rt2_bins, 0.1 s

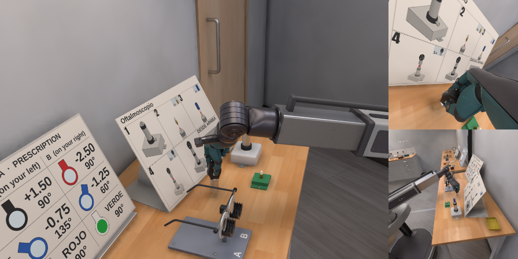R 633 392 93, 0 0 -100, 81 -58 0, 15, tips 15 32 121, 24 63 123, 6 61 122, -8 29 64, -17 31 57. Base. Camera 125 1098 646, 57 -70 -44, -79 -61 -5

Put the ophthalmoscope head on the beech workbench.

0 128 128 125 128 129 127 253 128 128 128 128 128 128 128 128 128 128 128 128 128 128 128 128 128 128
